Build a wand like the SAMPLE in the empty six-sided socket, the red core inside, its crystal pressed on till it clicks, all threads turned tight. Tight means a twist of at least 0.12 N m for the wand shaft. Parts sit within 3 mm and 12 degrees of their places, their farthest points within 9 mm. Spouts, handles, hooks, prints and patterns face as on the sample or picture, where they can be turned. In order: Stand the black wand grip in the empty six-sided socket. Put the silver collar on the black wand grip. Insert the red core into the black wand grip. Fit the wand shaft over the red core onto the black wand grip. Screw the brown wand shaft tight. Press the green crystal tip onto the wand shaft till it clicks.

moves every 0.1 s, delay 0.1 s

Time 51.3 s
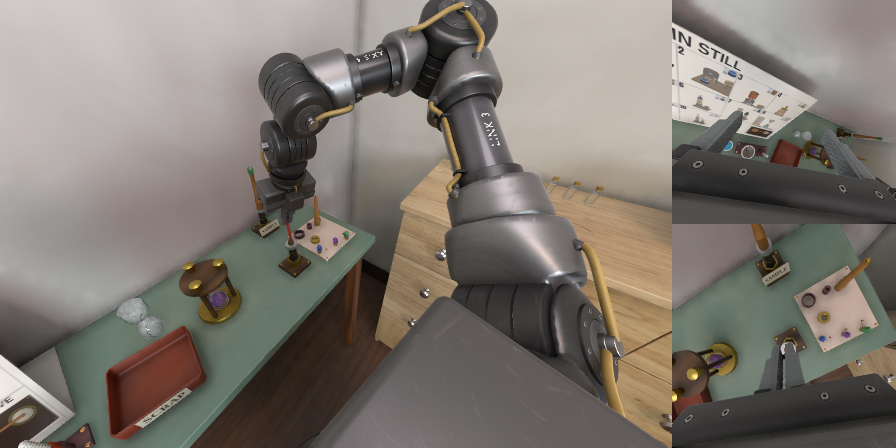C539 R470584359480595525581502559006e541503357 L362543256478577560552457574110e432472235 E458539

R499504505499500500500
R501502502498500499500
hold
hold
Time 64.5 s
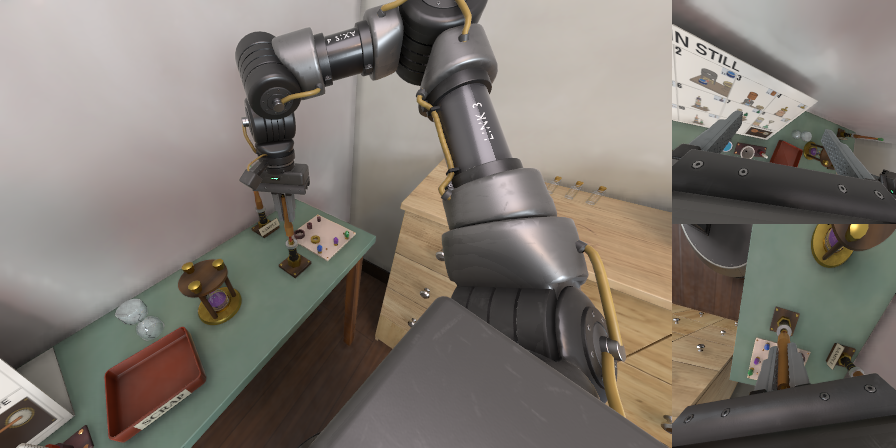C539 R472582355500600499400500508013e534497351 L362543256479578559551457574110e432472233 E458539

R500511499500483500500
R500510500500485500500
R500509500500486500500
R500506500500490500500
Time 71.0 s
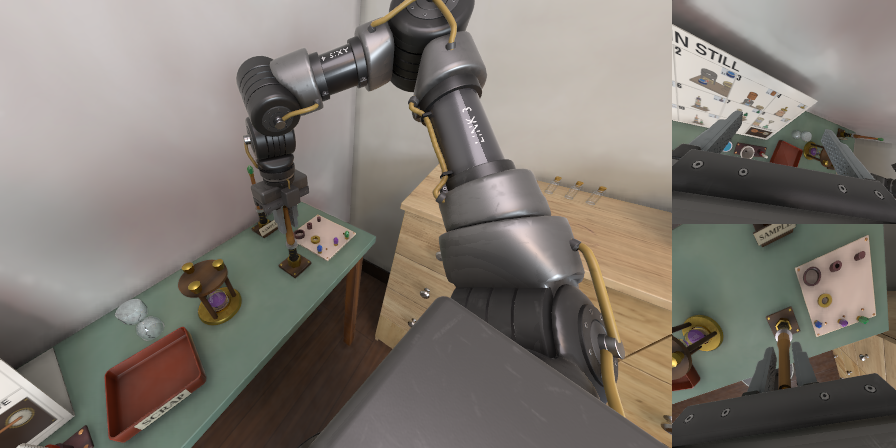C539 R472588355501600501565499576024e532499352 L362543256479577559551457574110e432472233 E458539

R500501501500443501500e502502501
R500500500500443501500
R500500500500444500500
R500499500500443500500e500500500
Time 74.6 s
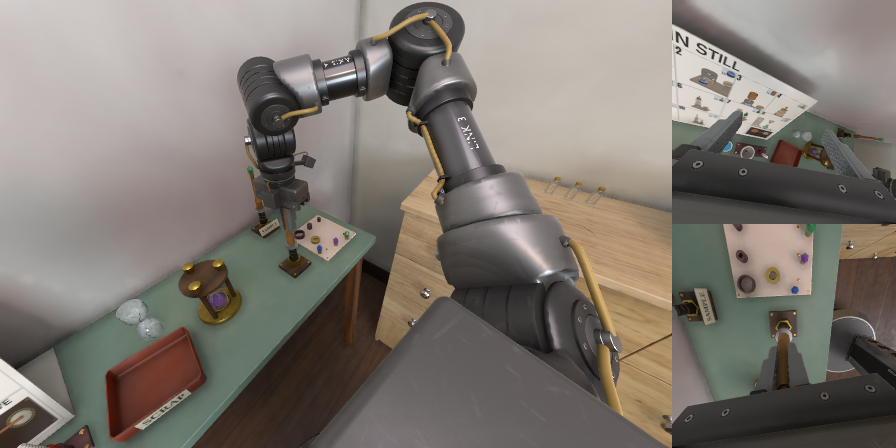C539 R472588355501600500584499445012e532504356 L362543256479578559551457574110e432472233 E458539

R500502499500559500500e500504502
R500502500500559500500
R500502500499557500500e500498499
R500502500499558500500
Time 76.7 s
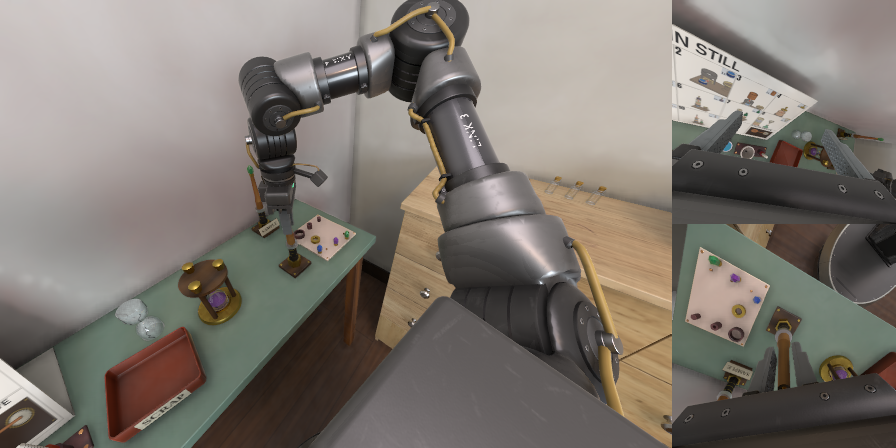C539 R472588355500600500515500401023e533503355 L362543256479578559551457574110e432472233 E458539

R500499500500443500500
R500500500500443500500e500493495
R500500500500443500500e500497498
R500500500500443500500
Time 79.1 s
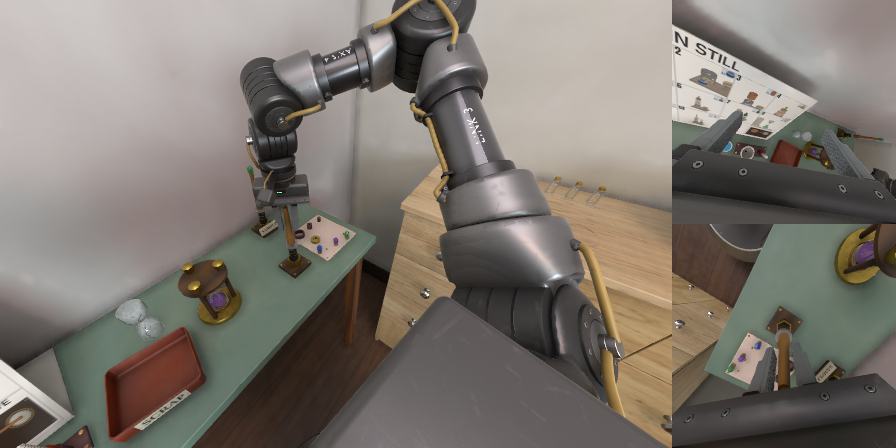C539 R472588355500600500402500481023e532499352 L362543256479578559551457574110e432472233 E458539

R500501501500505500500
R500502500500517500500
R500502500500535500500
R500502500500549500500e500505504
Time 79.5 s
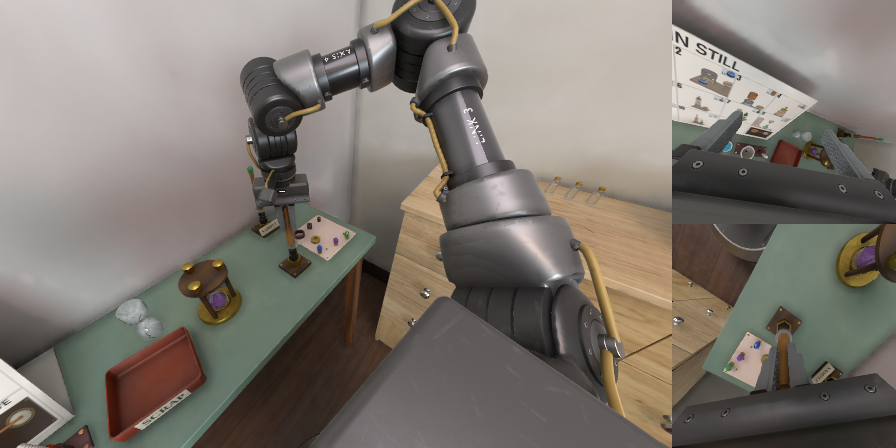C539 R472588355500600500400500492012e533500353 L362543256479577559551457574110e432472233 E458539

R500502501500556500500
R500502500500558500500
R501502500500559500500
R501502500500559500500e500506504
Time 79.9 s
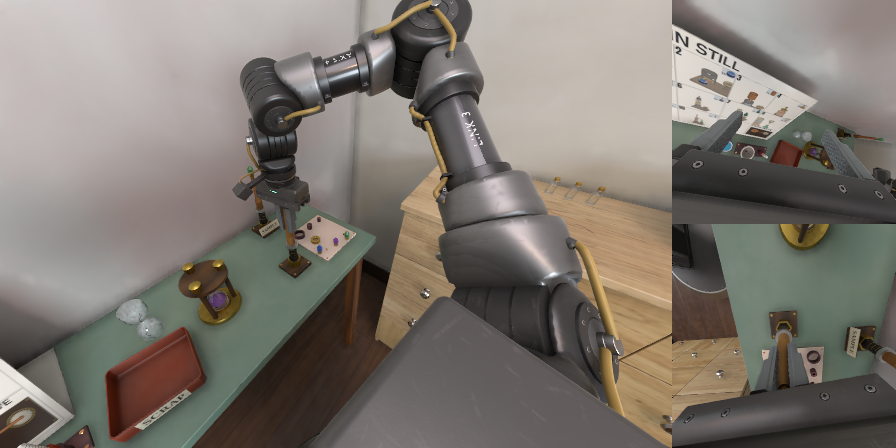C539 R472588355499600500418500557012e533502355 L362543256479577559551457574110e432472233 E458539

R501502500499558499500
R500502500499559499500
R501502500499559499500e499504502
R501502500499559500500e500497497
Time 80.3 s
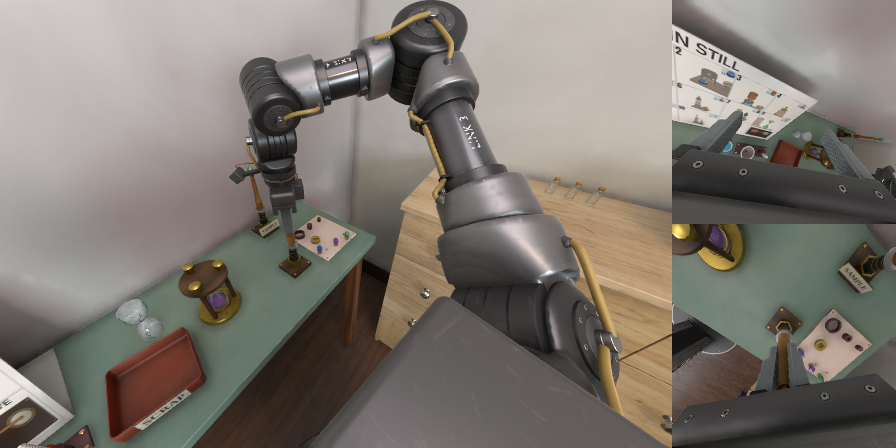C539 R472588355500600500487500599012e533505356 L362543256479577559551457574110e432472233 E458539

R501502499500559500500
R501502499500559499500
R500502499499558499500e499503503
R500502499499558500500e499497498
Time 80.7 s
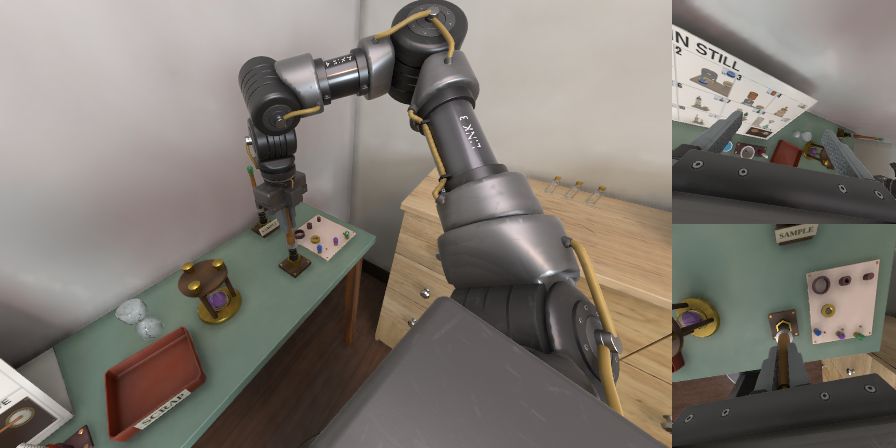C539 R472588355500600501572499569012e533505356 L362543256479577559551457574110e432472233 E458539

R501502499499558500500
R500502499499559500500e501504502
R500502499499559500500e500503502
R500502499499558500500e500497499
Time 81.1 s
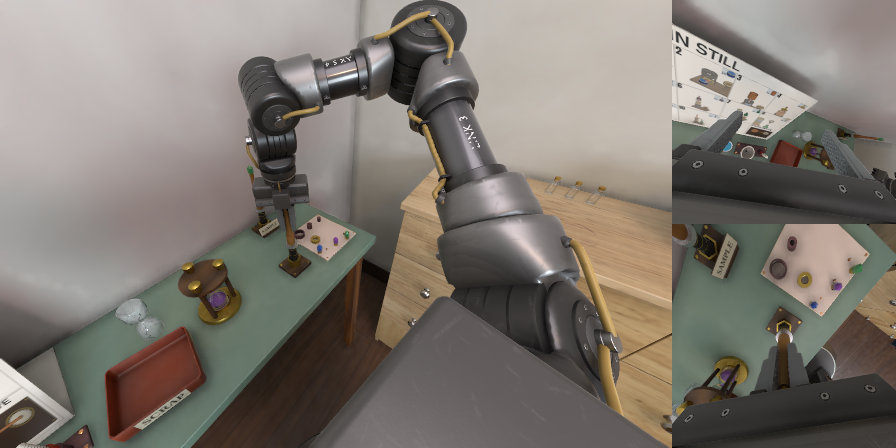C539 R472588356500600501600500504012e533504356 L362543256479577559551457574110e432472233 E458539

R500502499499558500500
R500502499499558500500e501504503
R500502499499558500500e502504502
R500502499499558501500e501498499
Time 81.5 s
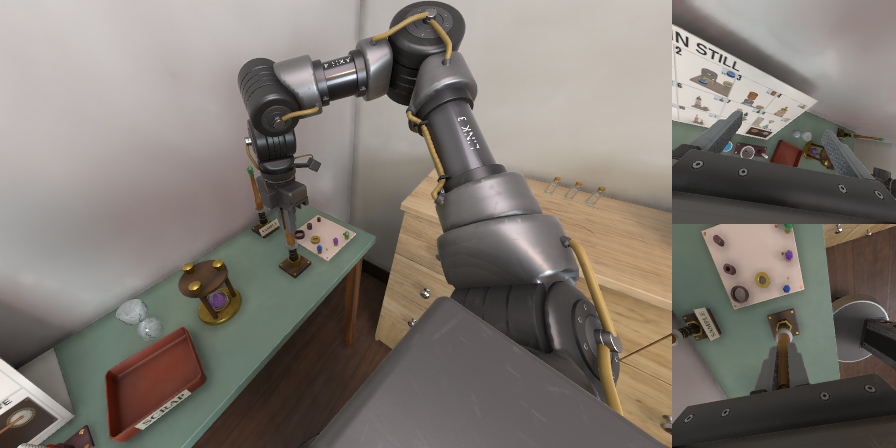C539 R472589355501600500570500429012e532505356 L362543256479577559551457574110e432472233 E458539

R499502499499559501500
R499502499500559500500e501504503
R499502500499557500500e501504502
R499502500499558501500e502498499
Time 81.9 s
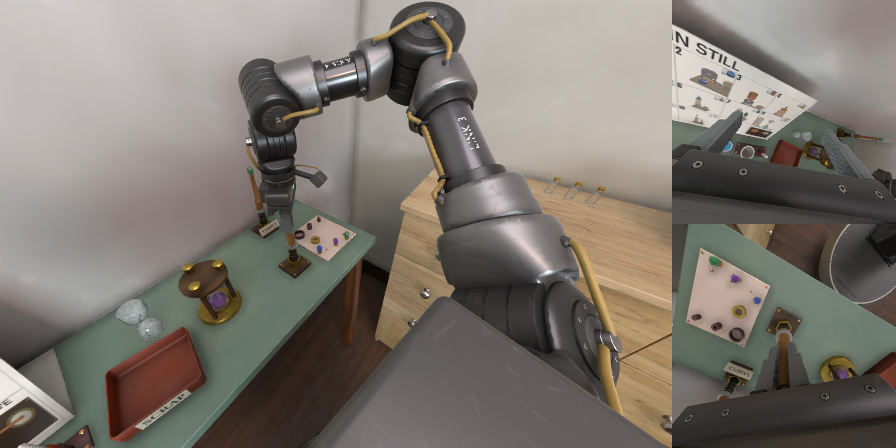C539 R472589355501600500494500400012e532505356 L362543256479577559551457574110e432472233 E458539

R500502500500558501500
R500502500500554500500
R500502500500534500500e501504502
R500502500500514500500
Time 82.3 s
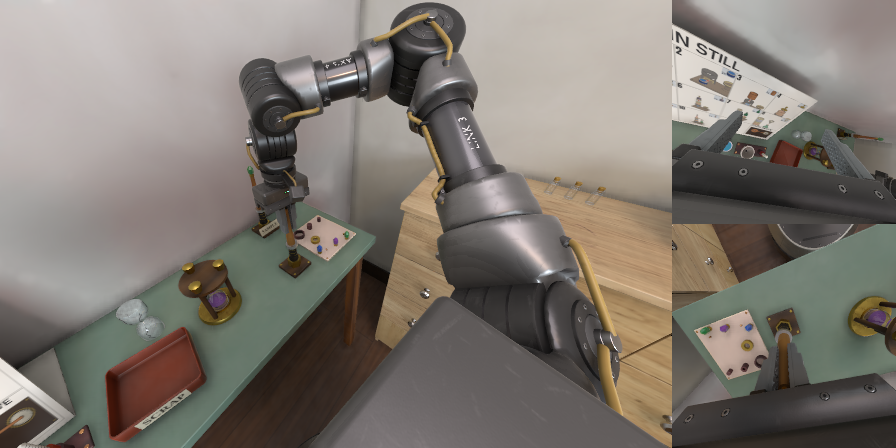C539 R472589355500600500424500435012e533505357 L362543256479577560551457574110e432472234 E458539

hold
hold
hold
R500501501500500500511
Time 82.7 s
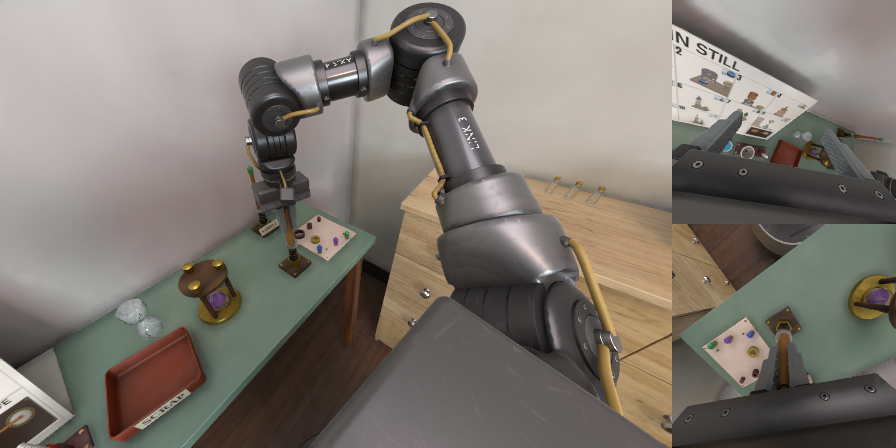C539 R472588355500600500416500445012e533505356 L362543256479577559551457574110e432472233 E458539

R500500500500496500500
R500500500500477500500
R500500500499457501500e501495497
R500499500499447501500
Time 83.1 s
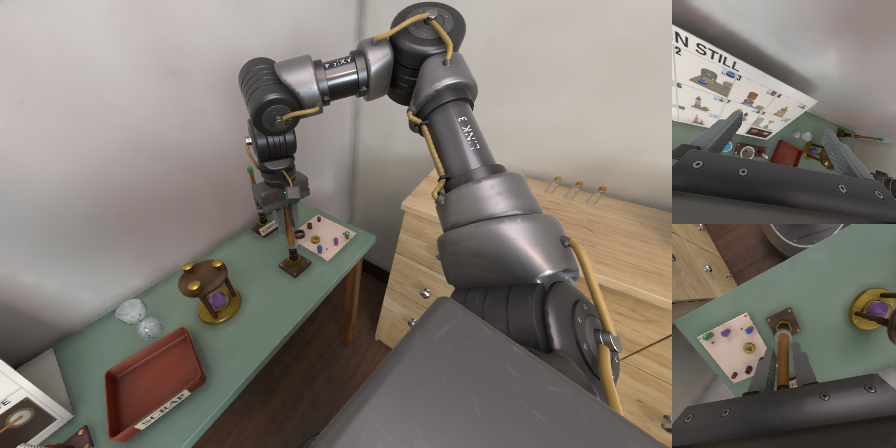C539 R472589355500600500430500429023e533505356 L362543256479578559551457574110e432472233 E458539

R500499500500448500500
R500500500500459500500
R500500500500472500477
R500500500500485500500
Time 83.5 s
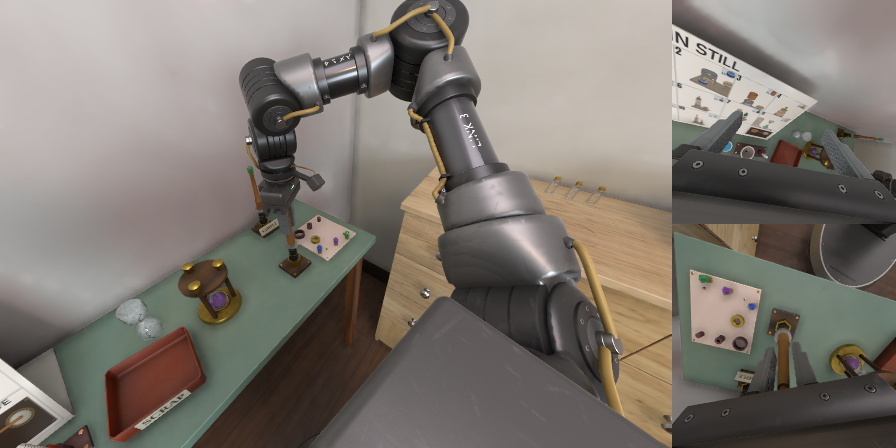C539 R472589355500600499488499401023e533503355 L362543256479578559551457574110e432472233 E458539

R501500500500493500500
R500500500500505500500e500498499
R500501500500517500500e500499500
R500501499500534500500
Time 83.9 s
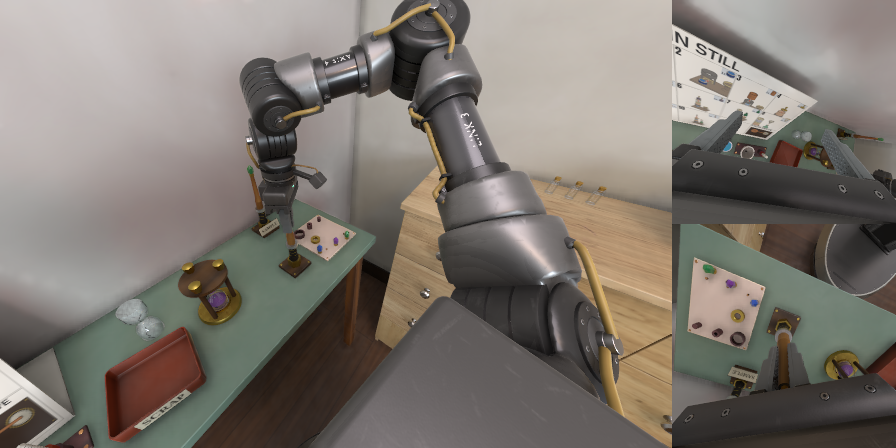C539 R472589355500600499491499400012e533502355 L362543256479578559551457574110e432472233 E458539

R500501500500548500500
R500501500500555500500e500507504
R500501500500553500500
R500501500500534500500
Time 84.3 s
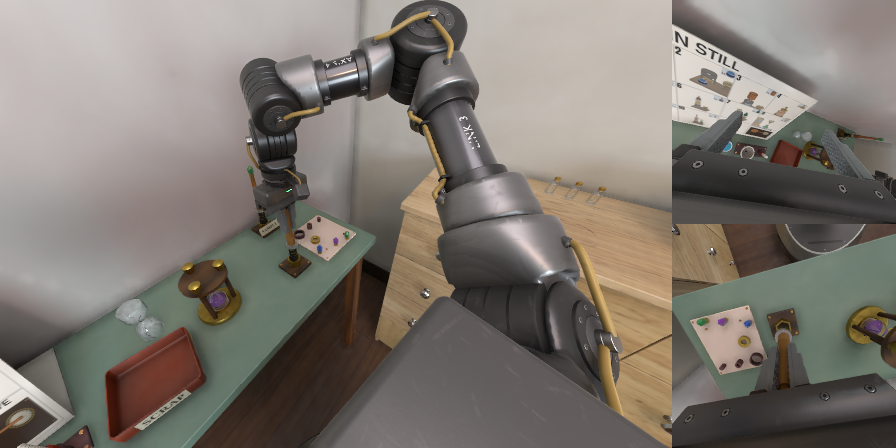C539 R472589355500600500425500434012e533505356 L362543256479578559551457574110e432472233 E458539

R500501500500514500500
hold
hold
R500501500500500500511
R500500500500496500500
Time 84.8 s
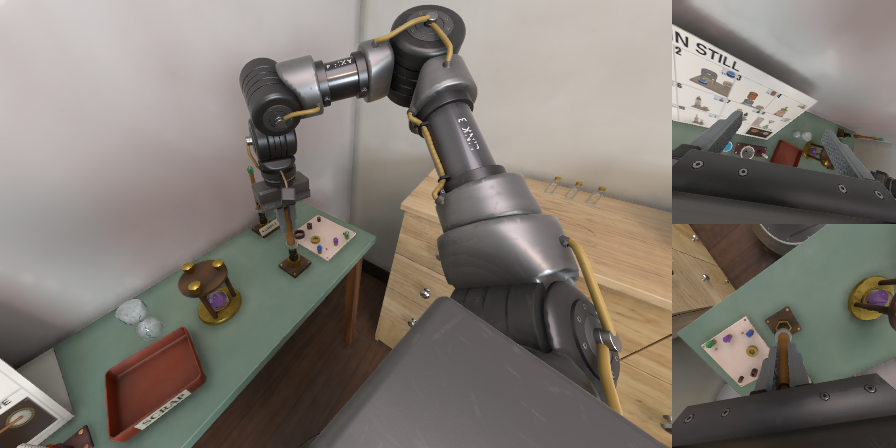C539 R472589355500600500417500444012e533505357 L362543256479577559551457574110e432472233 E458539

R500500500500479500500
R501500500500460500500e500494496
R501500500500450500500
R500499499500447500500
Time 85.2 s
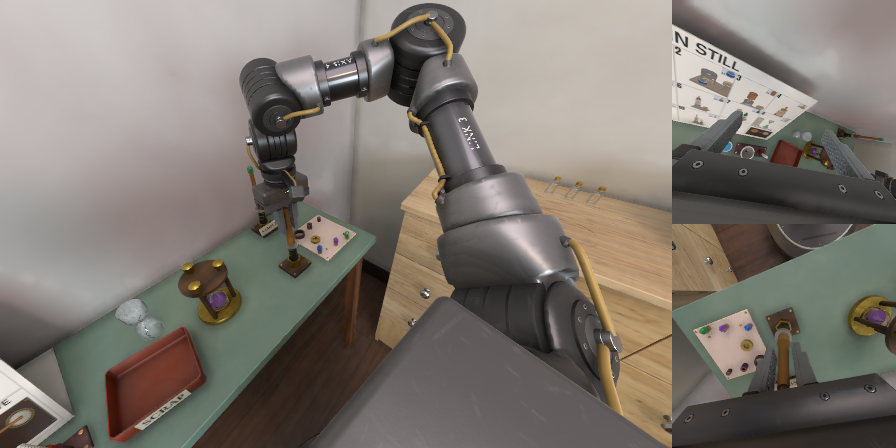C539 R473589355500600500444500417023e533504355 L362543256479578559551457574110e432472233 E458539

R500499499500447500500e499493495
R499500500500448500500
R500500501500448500500
R500500500500448500500e499493495
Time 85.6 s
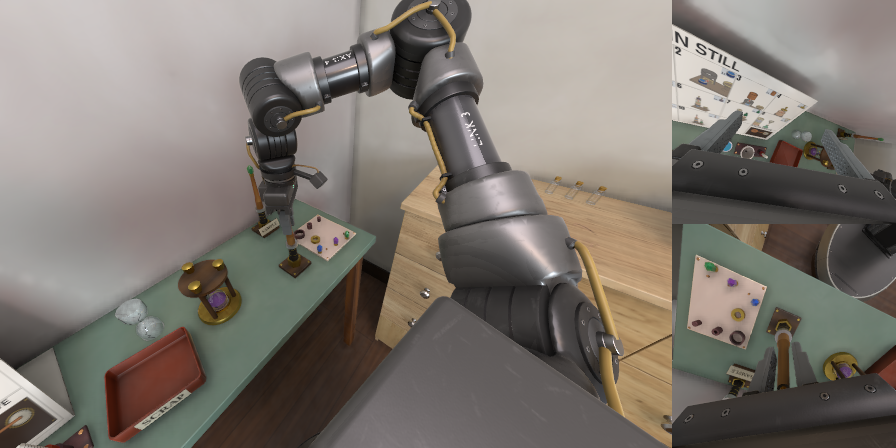C539 R472588355500600500507500400023e532502354 L362543256479578559551457574110e432472233 E458539

R500500500500447500500
R500499500500447501500e501500500
R500499500500448501500
R500500500500449500500
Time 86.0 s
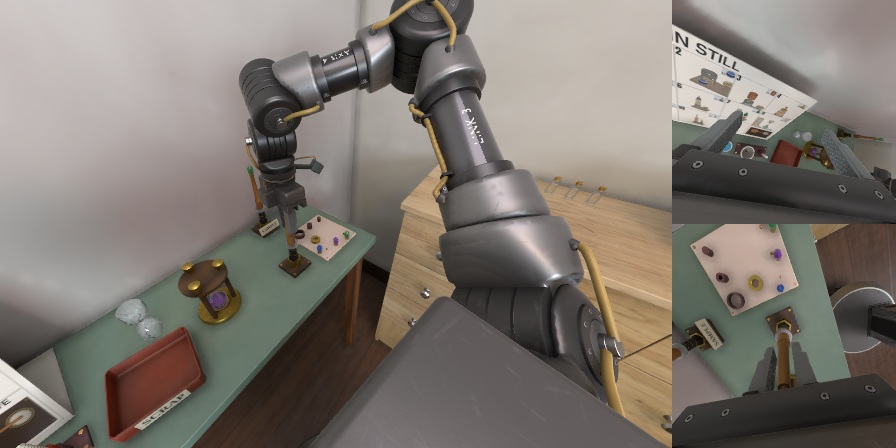C539 R472588355500600500574500433023e532500353 L362543256479577559551457574110e432472233 E458539

R500500500500448500500
R500500500500448500500e500502502
R500500500501448500500
R500500500500450501500
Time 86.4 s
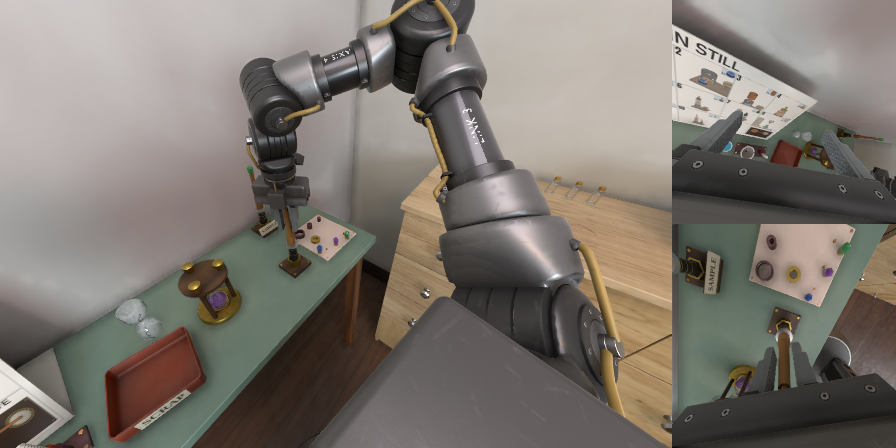C539 R472588355500600500600500501023e532500353 L362543256479577559551457574110e432472233 E458539

R500500500500460501500
R500500500500473500477
R500500499500484500500
hold
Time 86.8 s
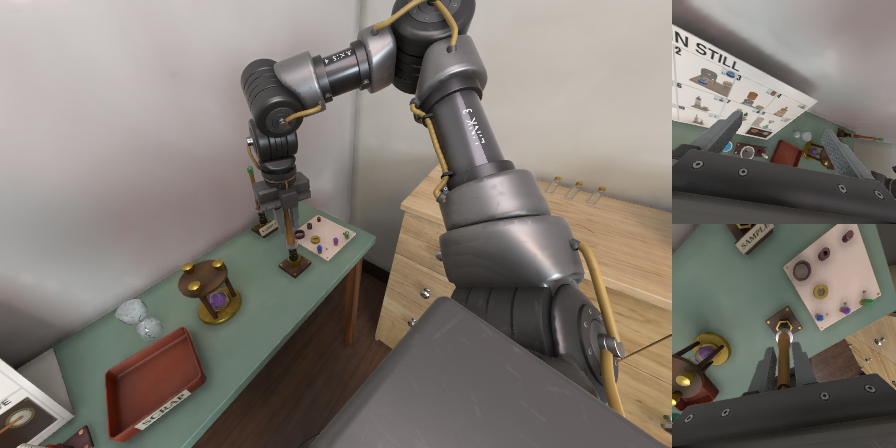C539 R472589355500600500584500555023e532500353 L362543256479578559551457574110e432472233 E458539

R500500500500505500500
R500501500500517500500
R500501500500533500500
R500501500500546500500
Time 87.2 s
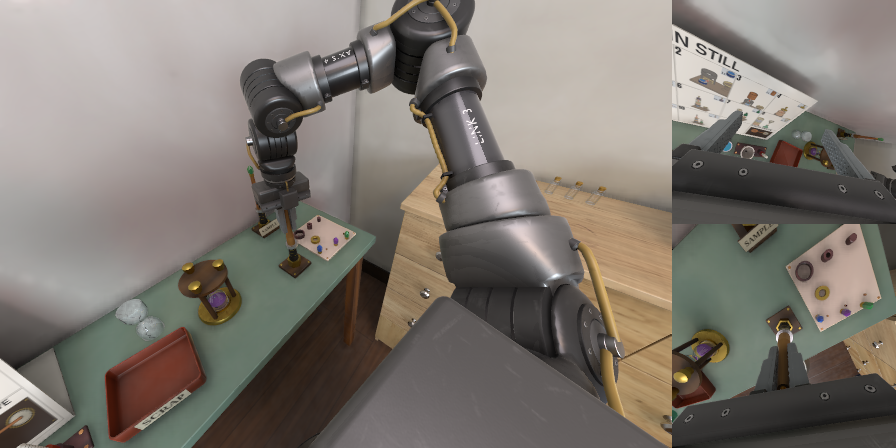C539 R472589355500600500586500551012e532500353 L362543256479578559551457574110e432472233 E458539

R500501500500552500500e500505503
R500501500500553500500
R501501500500554499500
R501501500499553499500e499506504
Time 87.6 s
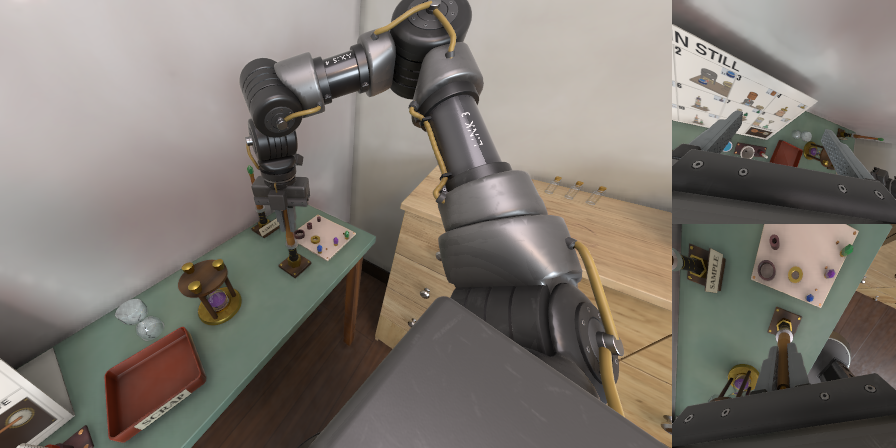C539 R472589355500600500599501484012e533502355 L362543256479578559551457574110e432472233 E458539

R501501500499553500500
R500501499499553500500
R500501499499553499500e499505503
R500501499499553499500e498497498
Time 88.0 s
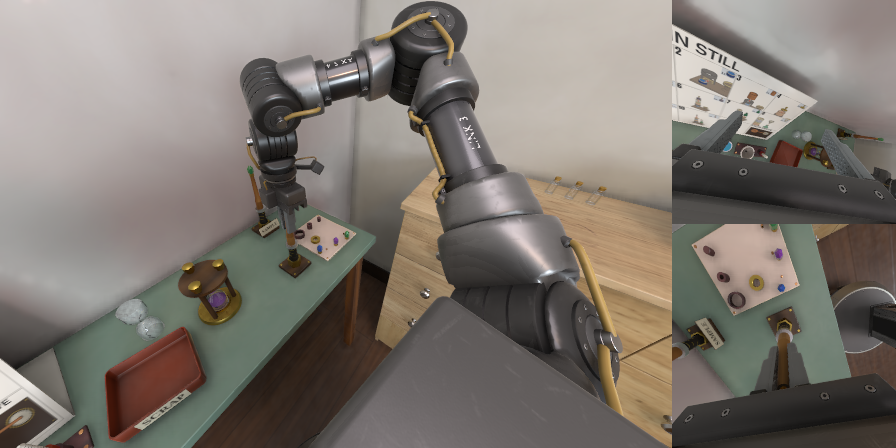C539 R472589355500600500560501420012e533505356 L362543256479577559551457574110e432472233 E458539

R500501499499553500500e500496498
R500501499499553500500
R500501499499553500500
R500501500499554500500e501506504
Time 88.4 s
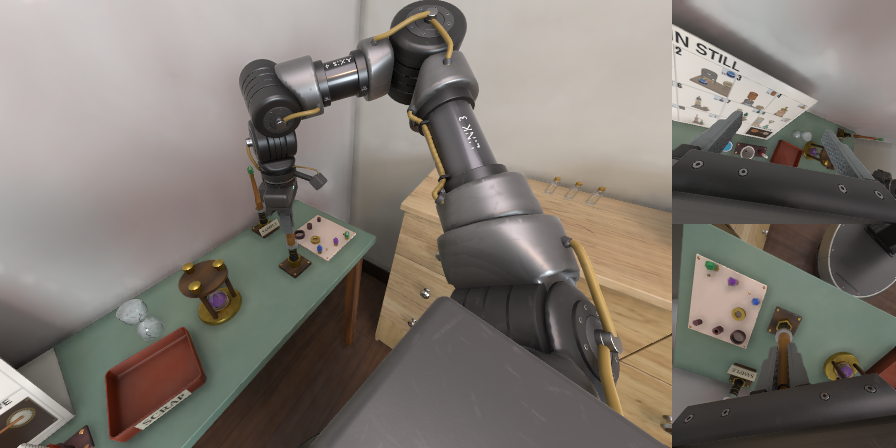C539 R472589355500600501489501401012e532505356 L362543256479577559551457574110e432472233 E458539

R501501500499554500500e501500500
R500501499499551500500e501496497
R500501499499533500500
R500501500499514500500
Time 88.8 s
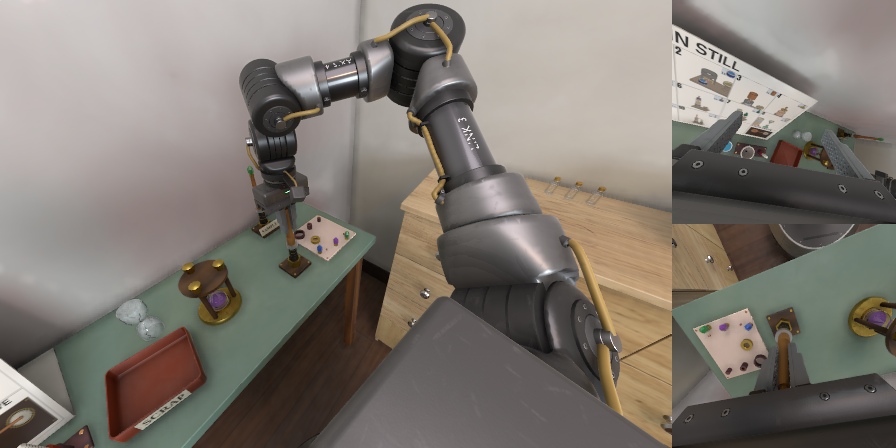C539 R472589355500600500425500434013e533505356 L362543256479578559551457574110e432472233 E458539

hold
hold
R500501500500501500514
hold
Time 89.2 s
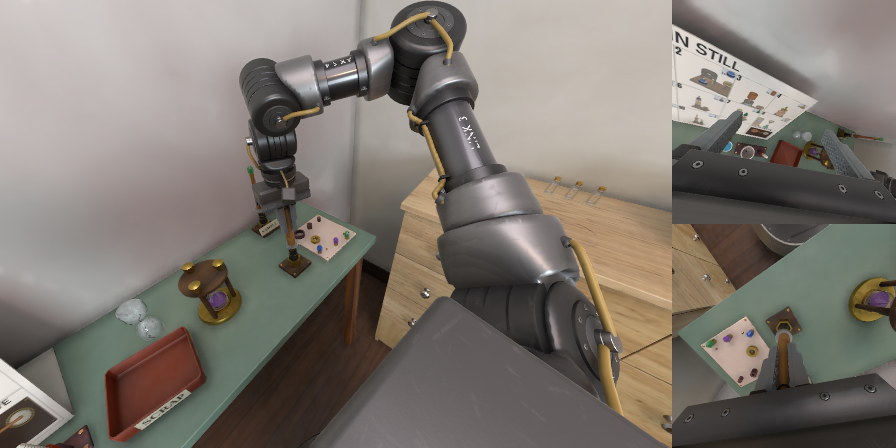C539 R472589355500600500418500443012e533504356 L362543256479577559551457574110e432472233 E458539

hold
hold
R500500500500496501500
R500500500500488501500
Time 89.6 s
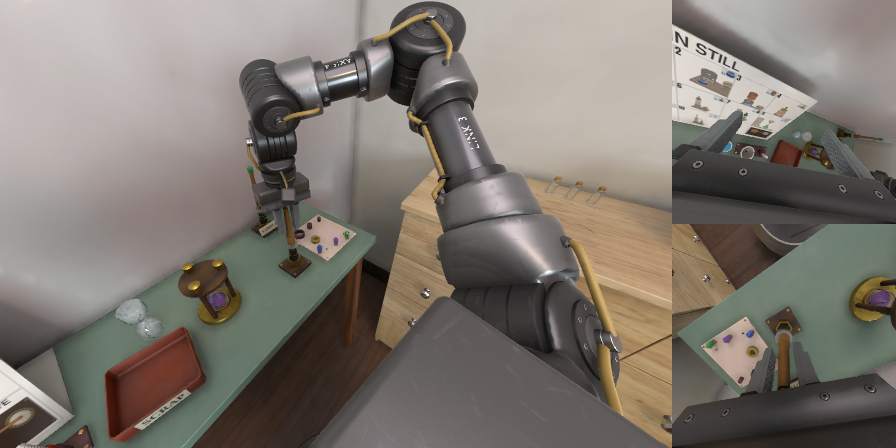C539 R472589355500600500417500444026e533505356 L362543256479578559551457574110e432472233 E458539

R500500500500475500500
R500499500500460500500e498494496
R500499500500450500500
R500499499500446500500
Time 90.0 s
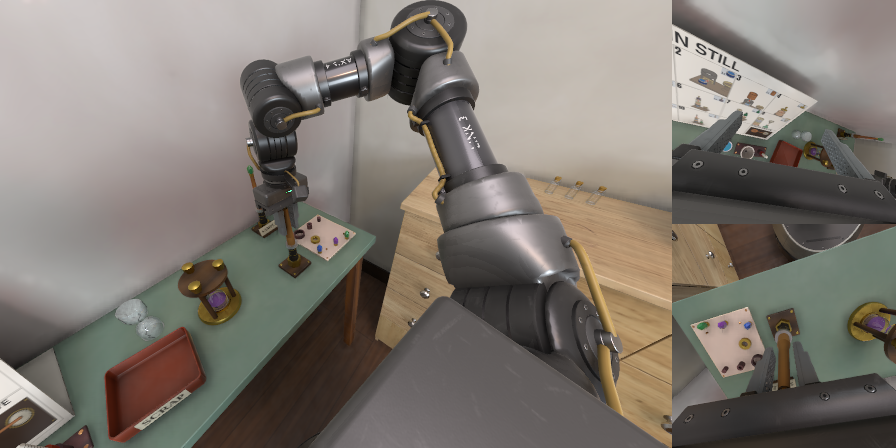C539 R472589355500600499441499419026e533504356 L362543256479578559551457574110e432472233 E458539

R500500500500446500500e498493495
R500500500500446500500
R500500500500446500500
R500500499499445500500
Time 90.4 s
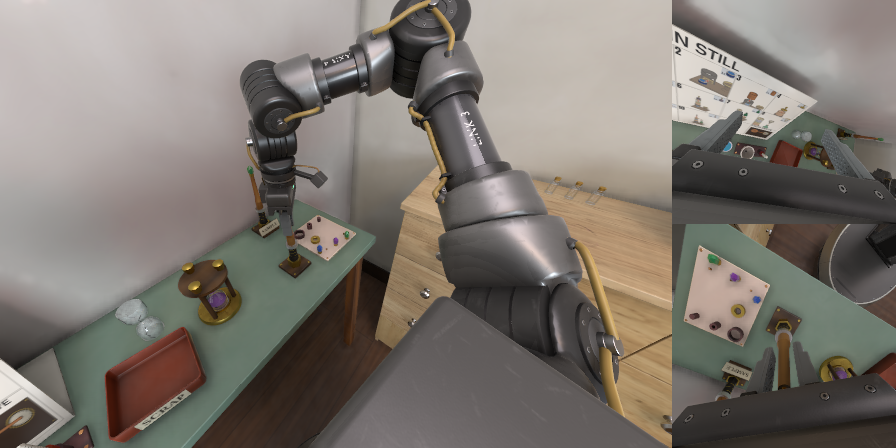C539 R472589355500600499525499403026e532501354 L362543256479578559551457574110e432472233 E458539

R500499500499445500500e500500500
R500499500500446500500
R500500500500446501500
R500500500500445501500e500500500
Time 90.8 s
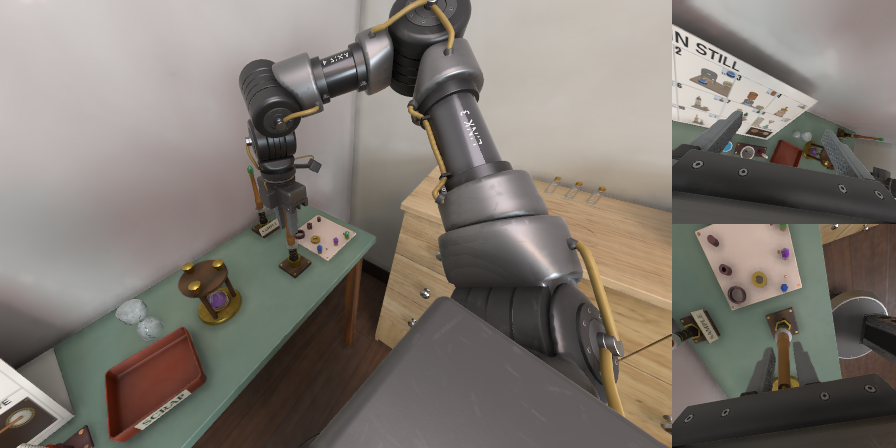C539 R472589355501600499586499449026e532500353 L362543256479578559551457574110e432472233 E458539

R501499500500445500500
R501500500500446500500
R500500500500446500500
R499499500500445501500e500502501
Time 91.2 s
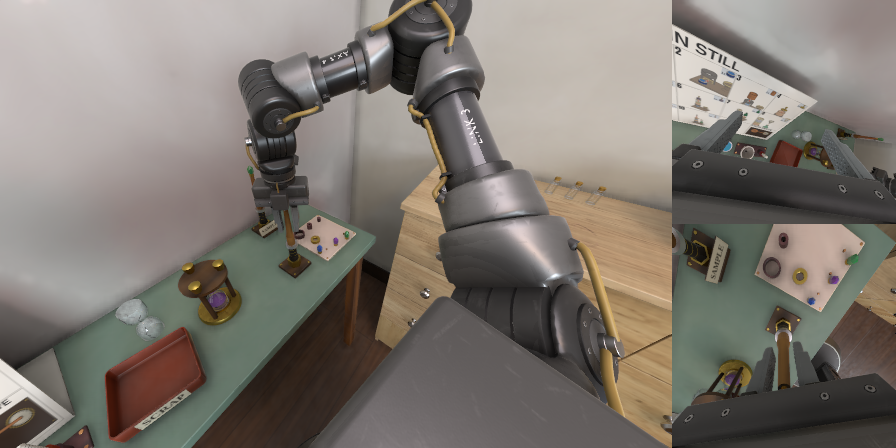C539 R473589355501600499599499515026e532500353 L362543256479578559551457574110e432472233 E458539

R502497498500456501500
R507496494500478500500
R512492489
R515489485
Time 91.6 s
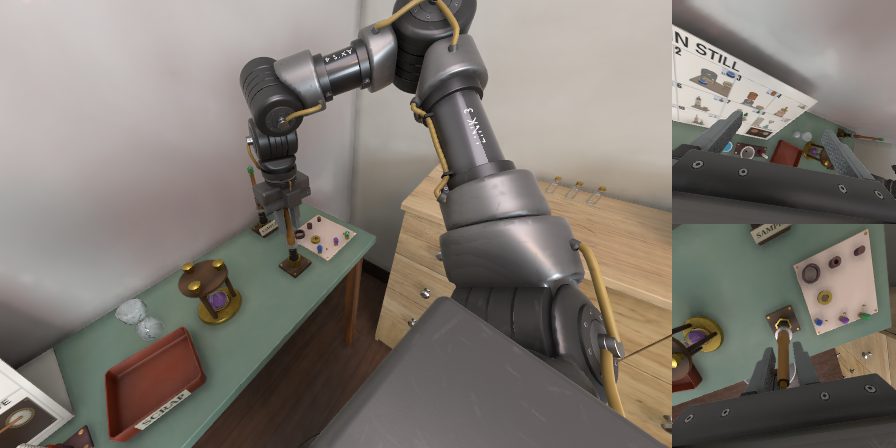C539 R474588354501600500573500568026e533499352 L362543256479578559551457574110e432472233 E458539

R520494492502501502500
R526506508505500505500
R532516523507500507500
R534521530507500508500
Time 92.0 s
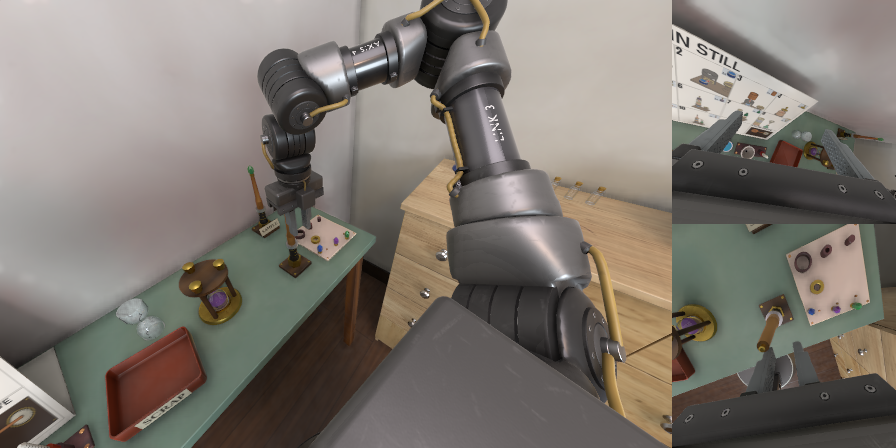C539 R482586352498600504573499568026e543499354 L362543256479577560551457574110e432472234 E458539

R534521531508500508500
R534521531508500508500
R534521531508500507500e552539509
R534521531508500507500e552543505
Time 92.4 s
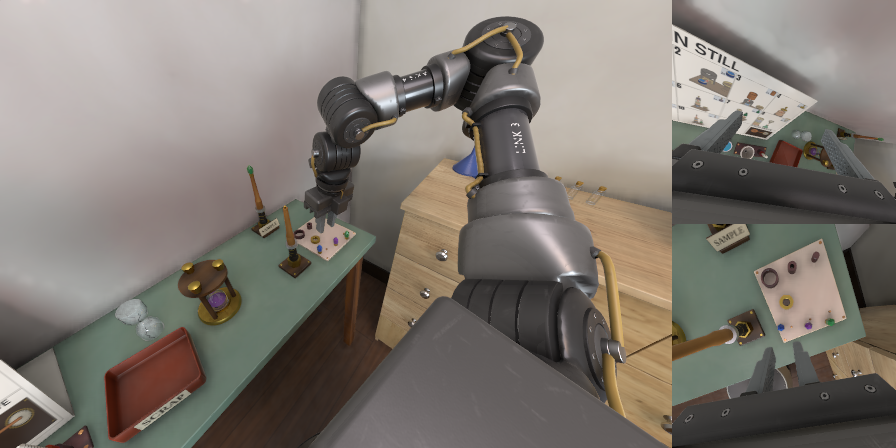C539 R496595365486598515573500568026e564510358 L362543256479578559551457574110e432472233 E458539

R531520530508501507500
R527518525507501506500
R518516518506500505500
R509514511504500503500
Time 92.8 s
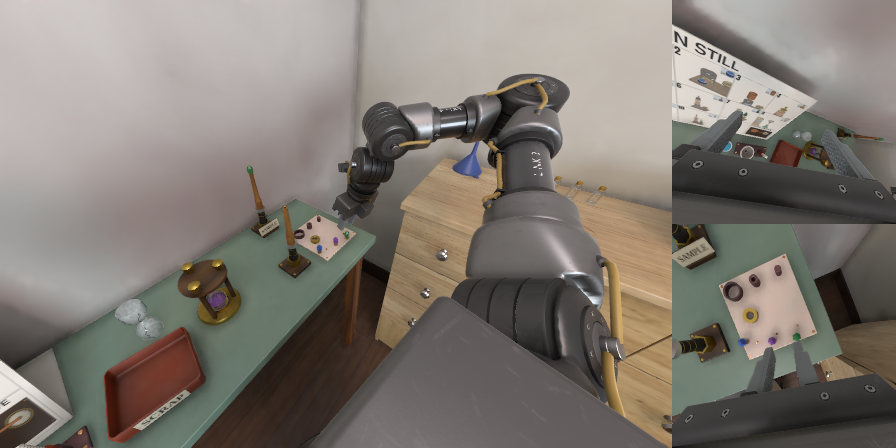C539 R510604378476593526573500568026e587529358 L362543256479578559551457574110e432472233 E458539

R503510505502500501500
R500507502e503509502
Re502508502
hold
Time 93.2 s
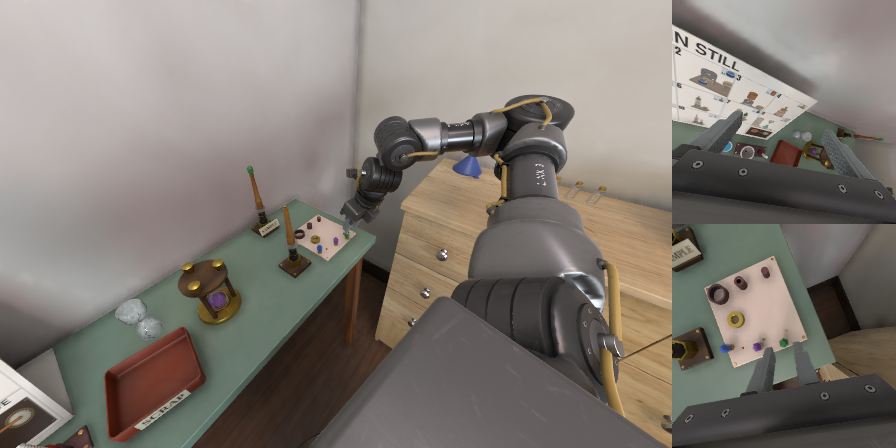C539 R511608380474592528573500568026e589533358 L362543256479578559551457574110e432472233 E458539

R500500500
hold
hold
R500500500500500501500
R499501500
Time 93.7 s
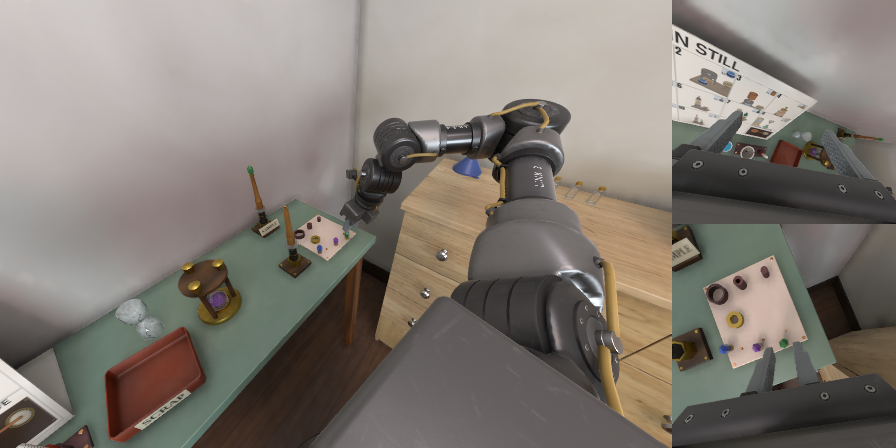C539 R511609380474592528573500568026e589534358 L362543256479578559551457574110e432472233 E458539

R498504501501499500500
R496509502501499500500
R494514504e496511505
R494516505500499501500
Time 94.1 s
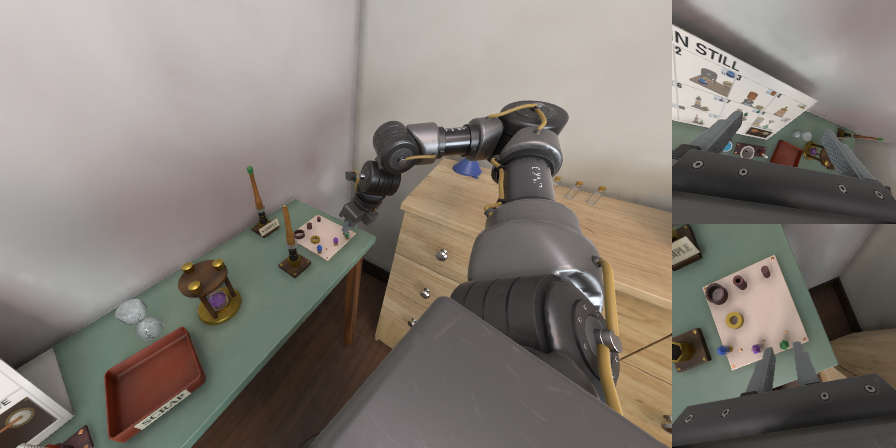C539 R510611381473592529573500569026e588536360 L362543256479578559551457574110e432472233 E458539

R496514505
R497509503
R498506501
R499504501
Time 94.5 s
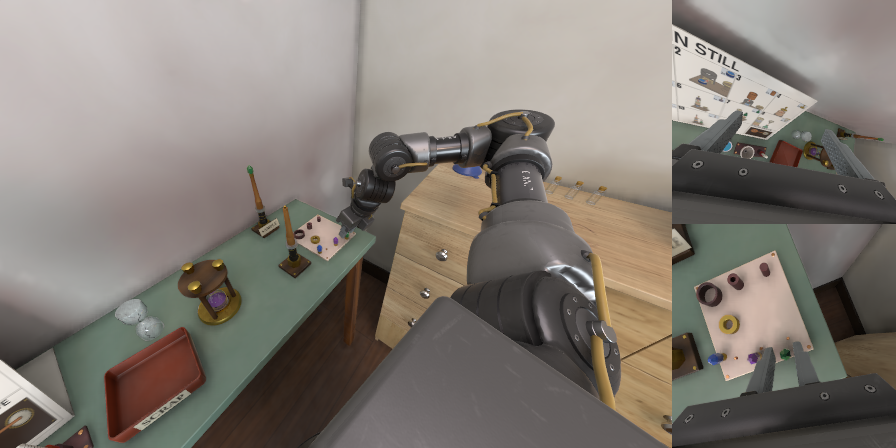C539 R509616382472592528572500569026e587538360 L362543256479578559551457574110e432472233 E458539

hold
hold
hold
R500499499500500500474
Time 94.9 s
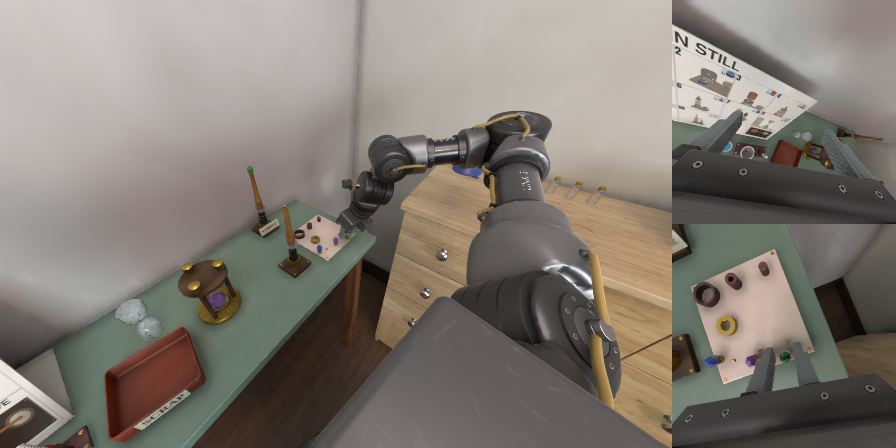C539 R508617382472592529572500569026e586539361 L362543256479578559551457574110e432472233 E458539

R500500500
hold
hold
hold
hold
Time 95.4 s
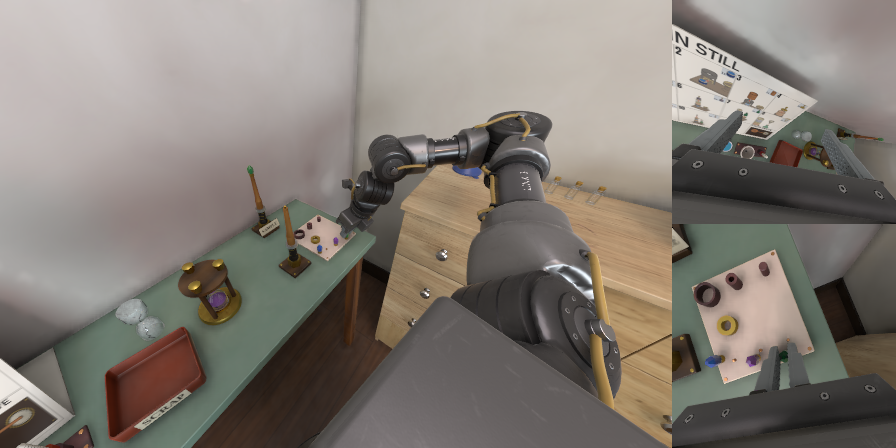C539 R508617383472592529572500569012e587539361 L362543256479577559551457574110e432472233 E458539

R500492500
R498483498
R489471492500499500500
R480463486500497499500
R474459481500497499500
